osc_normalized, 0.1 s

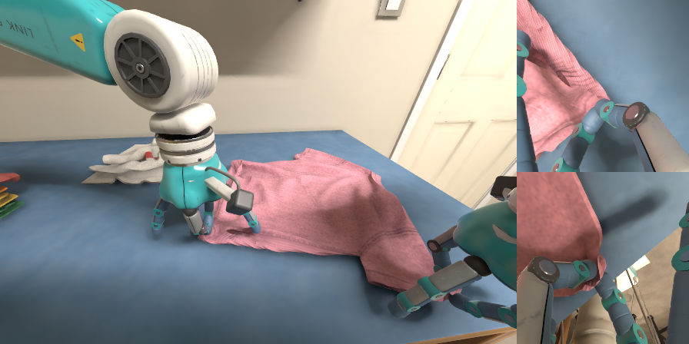R 267 -218 30, 0 0 -100, -99 -14 0, 0, tips 0 -15 121, 83 0 119, 0 -2 122, -76 0 122. L 345 93 39, 0 1 -100, -100 -7 0, 0, tips 0 0 122, 76 0 122, 0 -6 119, -76 0 122. Base. Head 3 32. Camera 166 4 254, 85 4 -52, 5 -100 0

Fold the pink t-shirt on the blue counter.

[0.000, 0.000, 0.000, 0.000, 0.000, 0.000, 1.00, 0.000, 0.000, 0.000, 0.000, 0.000, 0.000, 0.000, 0.000, 0.000, 0.000, 0.000, 0.000, -0.001, 0.000, 0.002, 0.001, -0.013, -0.007, 1.00, 0.000, 0.087, 0.050, 0.036, 0.000, -0.019, 0.000, -0.085, 0.061, -0.035, 0.000, -0.019, 0.000, 0.000, 0.000, 0.000, 0.000]
